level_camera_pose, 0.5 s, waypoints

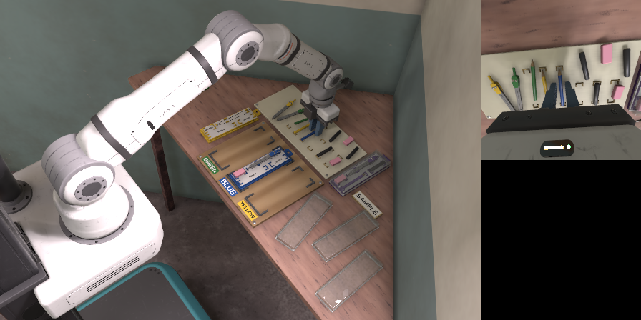R 218 1128 973, 0 100 0, 57 0 -82, 17. Base. Camera 1151, 0 80 61, 100 0 0
R555782493500600500557500418017 B500500500

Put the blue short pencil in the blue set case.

R555783493500600500557500418000
